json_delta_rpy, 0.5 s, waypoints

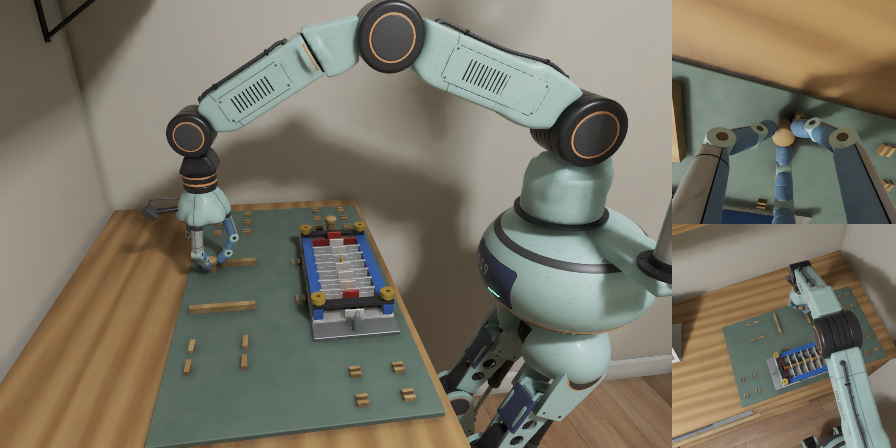R 648 -52 897, 0 0 -100, -25 -97 0, 19, tips 0 -18 146, 15 8 146, -15 9 147. Base. Camera 524 690 1353, -14 -87 -47, -99 15 2

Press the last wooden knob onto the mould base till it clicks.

{"arm": {"position": {"x": -8.2, "y": 7.0, "z": 35.6}, "grip": 0.02, "thumb": {"thumb_x": 0.0, "thumb_y": 14.9, "thumb_z": -7.5}, "index": {"index_x": -17.6, "index_y": -9.4, "index_z": -10.6}, "middle": {"middle_x": 17.6, "middle_y": -10.3, "middle_z": -11.6}}}
